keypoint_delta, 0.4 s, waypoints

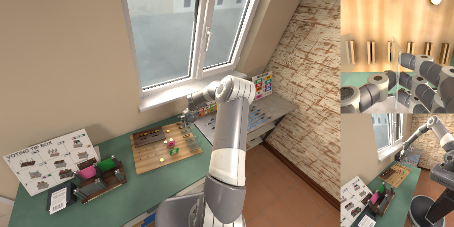R 140 806 691, -4 99 10, -34 -11 93, 0, tips 0 -12 176, 30 10 178, 0 9 178, -30 9 178. Base. Camera 963, 0 70 71, 100 0 0

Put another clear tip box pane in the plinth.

R383454430500500499500500499t500522489i500489495m500486494r500488495 B500500500
